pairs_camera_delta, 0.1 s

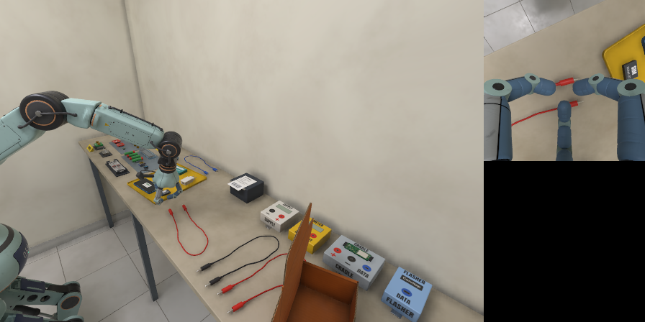R -310 149 929, -27 81 52, 19 -49 85, 24, tips 0 -20 132, 17 10 132, -17 10 132. Base. Camera 629, 1 -90 -43

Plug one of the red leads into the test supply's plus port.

position x=+18 y=+12 z=+2 rotation rx=+4.0 ry=+7.2 rz=+4.7 grip=+1 index index_x=+0 index_y=+1 index_z=+0 middle middle_x=+0 middle_y=+1 middle_z=+0
